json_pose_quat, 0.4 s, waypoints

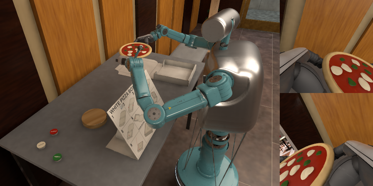R 580 -106 318, 0 90 -44, 100 -3 -5, 96, tips 15 -13 123, 21 95 127, 4 106 126. L 581 36 318, -1 -90 -43, -100 -2 4, 93, tips 16 7 123, 21 -95 126, 4 -106 125. Base. Camera 142 1059 885, 28 -76 -59, -94 -34 -2
{"right": {"position": [0.580, -0.106, 0.318], "rotation": [0.383, -0.616, -0.583, -0.366], "gripper": 0.096, "thumb": [0.015, -0.013, 0.123], "index": [0.021, 0.095, 0.127], "middle": [0.004, 0.106, 0.126]}, "left": {"position": [0.581, 0.036, 0.318], "rotation": [0.387, 0.612, -0.586, 0.365], "gripper": 0.093, "thumb": [0.016, 0.007, 0.123], "index": [0.021, -0.095, 0.126], "middle": [0.004, -0.106, 0.125]}, "base": [0.000, 0.000, 0.000]}

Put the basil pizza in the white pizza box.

{"right": {"rotation": [0.382, -0.617, -0.584, -0.365], "thumb": [0.016, -0.011, 0.123], "index": [0.021, 0.097, 0.126]}, "left": {"rotation": [0.386, 0.611, -0.586, 0.365], "gripper": 0.092, "index": [0.021, -0.095, 0.127]}, "base": [-0.006, -0.016, -0.003]}
